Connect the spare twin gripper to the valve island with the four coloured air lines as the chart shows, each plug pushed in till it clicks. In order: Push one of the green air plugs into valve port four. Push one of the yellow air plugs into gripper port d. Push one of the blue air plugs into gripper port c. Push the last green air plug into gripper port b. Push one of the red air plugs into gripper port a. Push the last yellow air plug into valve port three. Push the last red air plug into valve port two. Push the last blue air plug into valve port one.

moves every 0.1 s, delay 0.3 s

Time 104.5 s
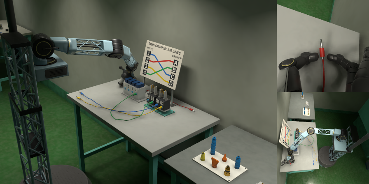C525 R464780912472583547565481573023t500476658i530625657m500522660r470625657e456662785

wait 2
R501499500
Rt500503500m500498500
Rt500506500m500495500
Rm500495500
Rm500495500
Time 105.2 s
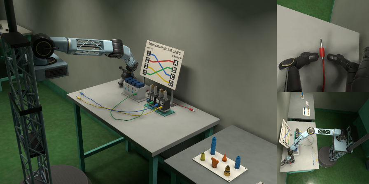C525 R464780912472584547565481573023t500476658i530625657m500522660r470625657e456661785

Rt500503500m500495500
Rt500503500m500495500
Rt500504500m500495500
Rt500501500m500498500
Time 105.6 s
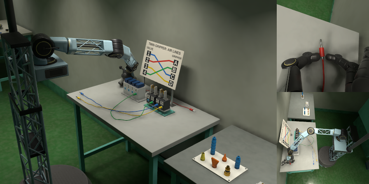C525 R464780912472584547565481573013t500481658i530625657m500517660r470625657e456661785

Rt500503497i500497502m500493496r500497502
Rt500507494i500493506m500486491r500493506
Rt500511492i500493506m500481487r500493506
Rt500511493i500492506m500482488r500492506
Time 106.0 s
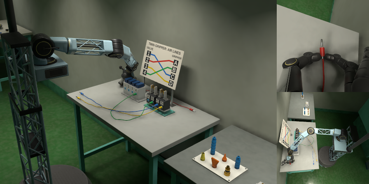C525 R464780912472584547565481573009t500482659i530625657m500514661r470625657e456661785

Rt500512493i500492506m500481489r500492506
Ri500492506r500492506
Ri500492505r500492505
Ri500492505r500492505
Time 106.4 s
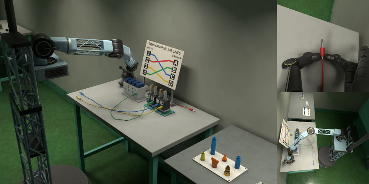C525 R464780912472584547565481573008t500482658i530617663m500513660r470617663e456661785

Ri500492505r500492505
Ri500492505r500492505
Ri500492504r500492504
hold
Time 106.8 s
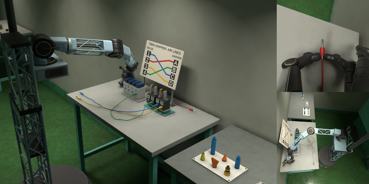C525 R464780912472584547565481573008t500482658i530607670m500513660r470607670e456661785

Ri500496502r500496502
Rt500513492i500497501r500495502
hold
Rt500510494m500485492r500497501
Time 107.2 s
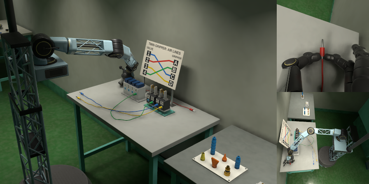C525 R464780912472584547565481573008t500482659i530597675m500513660r470599674e456661785

Rt500503498i500501500m500495497r500501500
R500500500499500500500t500499500i500502499m500501500
R500500500r500501500
Rt500498500m500501500
Rm500502500
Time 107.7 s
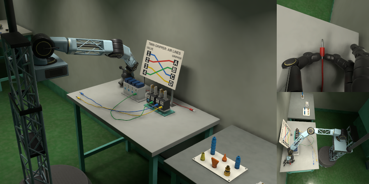C525 R464780912472584547565480573008t500482658i530596676m500513660r470599674e456661785

Rt500496500m500504500
Rt500494500i500509495m500507500r500506496
Rt500495500i500515492m500507500r500514492
Rt500497500i500516490r500514491
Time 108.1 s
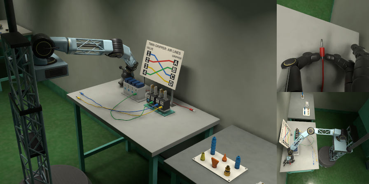C525 R464780912472584547565481573011t500480658i530597675m500515660r470599674e456661786

Ri500515490r500517488
Ri500512491r500513490
Rr500510492
R500499500i500507495
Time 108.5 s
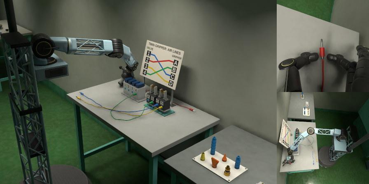C525 R464780912472584547565481573023t500476658i530611667m500522660r470612667e456661786

R500497500t500501500
R500496500r500501499
R500496499
hold
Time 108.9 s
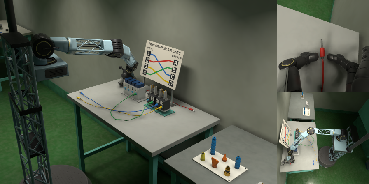C525 R464779913472584547565481573024t500475658i530624658m500522660r470624658e456661786

hold
hold
hold
hold
